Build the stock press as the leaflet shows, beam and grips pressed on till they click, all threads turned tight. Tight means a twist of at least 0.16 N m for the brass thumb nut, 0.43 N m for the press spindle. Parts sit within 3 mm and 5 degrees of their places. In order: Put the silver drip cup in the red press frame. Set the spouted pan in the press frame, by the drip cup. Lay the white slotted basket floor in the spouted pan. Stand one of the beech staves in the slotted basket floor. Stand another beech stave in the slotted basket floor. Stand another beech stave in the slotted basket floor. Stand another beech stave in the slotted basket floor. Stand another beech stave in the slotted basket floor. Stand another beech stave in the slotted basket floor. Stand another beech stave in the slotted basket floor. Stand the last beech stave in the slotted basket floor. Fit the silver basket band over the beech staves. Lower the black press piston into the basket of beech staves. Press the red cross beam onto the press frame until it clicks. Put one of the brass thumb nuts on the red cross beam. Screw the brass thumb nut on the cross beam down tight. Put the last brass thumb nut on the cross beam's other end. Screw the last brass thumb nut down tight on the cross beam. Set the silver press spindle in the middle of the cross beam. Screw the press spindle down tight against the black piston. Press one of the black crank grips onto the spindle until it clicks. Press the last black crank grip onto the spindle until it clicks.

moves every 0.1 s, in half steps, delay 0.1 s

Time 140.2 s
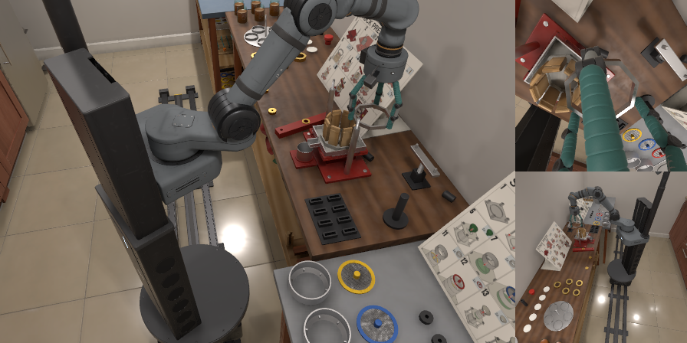C546 R580666467501600499599499513109e528580444

R421508533500488503500e453478497
R433520517502492501500
R459526505502496501500
R483524502
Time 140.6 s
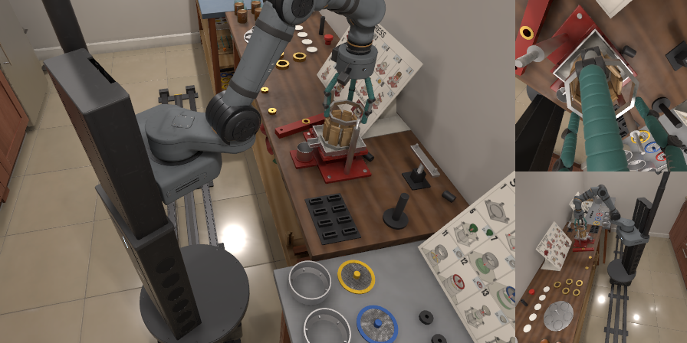C546 R564669474501600500598499521109e517575445

R497514503
R500504500
hold
hold
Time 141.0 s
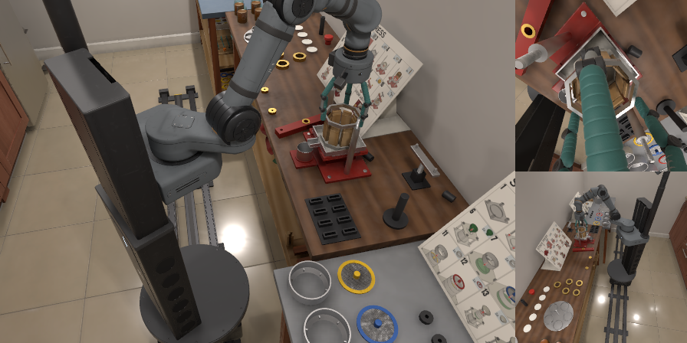C546 R563672474500600500598500521109e517575445

R501502498500498500500
R501506498
R498508499
R498508499
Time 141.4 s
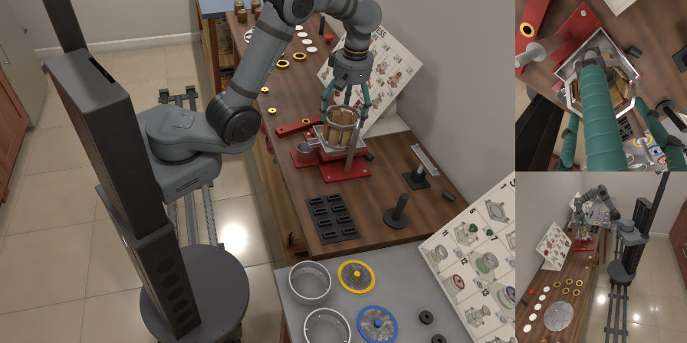C546 R563673474500600500598500522109e517575445

R500508500
R500508500
R500506500
hold
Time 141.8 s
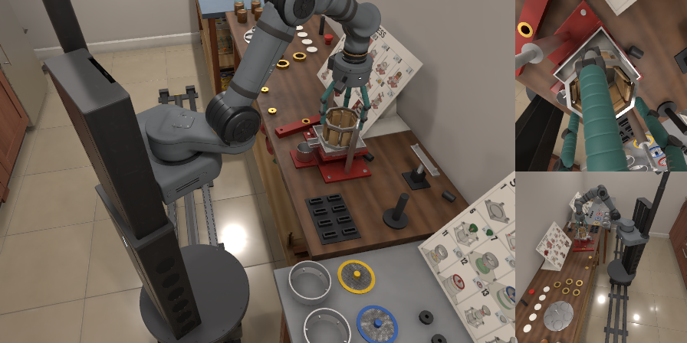C546 R563675473500600500598500522109e518576445

hold
hold
R498502499
R498504499500502500500
R498504499
